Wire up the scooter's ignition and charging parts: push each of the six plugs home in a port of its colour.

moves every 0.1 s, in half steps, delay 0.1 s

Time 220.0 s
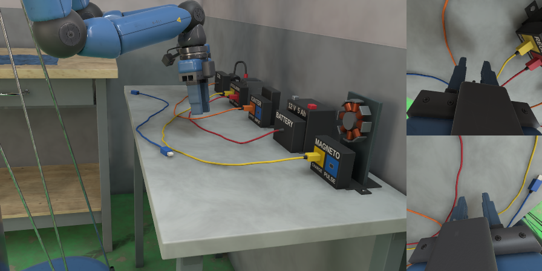C519 R497564481516597483453493412030e430515440 L494564576512599511582496443030e413513541

R444506430495538493500 L459502512499464507500
R444504430494538492500 L459502512500464506500
R446504432495534490500 L459502512500464506500
R452504437495530490500 L459502512500464506500
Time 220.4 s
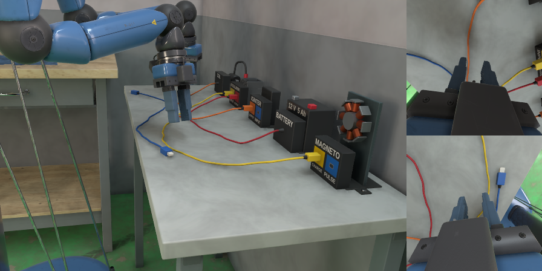C519 R486566465517595475429494430030e417517429 L485565578505599513595499468030e409514540

R459504447497526492500 L458504513502464507500
R471502463497520494500 L458504513503464506500
R484500480497512497500 L459502512503464506500
R492500490 L459502512503464506500
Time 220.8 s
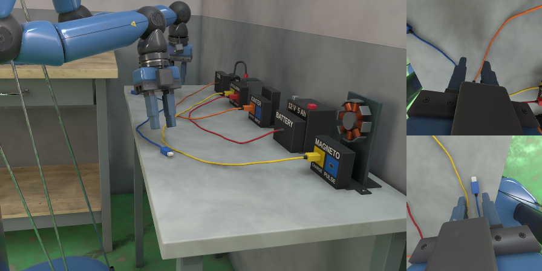C519 R478566455518594470418497443030e408516420 L476565580497599514600504496030e406515539

L461502513504464504500
R500500500500500500500 L459502512506464505500
L459502512506464505500
L458502513506464505500
